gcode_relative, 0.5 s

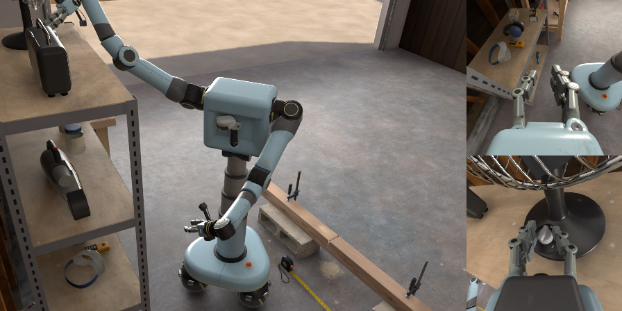R 332 -745 1559, 84 -29 -47, -43 -87 -23, 30. L 525 -60 863, -40 -75 -52, -84 53 -12, 27. Camera 1826 414 2093, -82 -20 -53, -27 96 6

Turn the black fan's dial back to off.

T1 G91 G1 X0.4 Y0.3 Z-0.5 A0.0 B0.0 C0.0 S62.5
T2 G91 G1 X-0.3 Y0.1 Z0.3 A0.0 B0.0 C0.0 S102.3
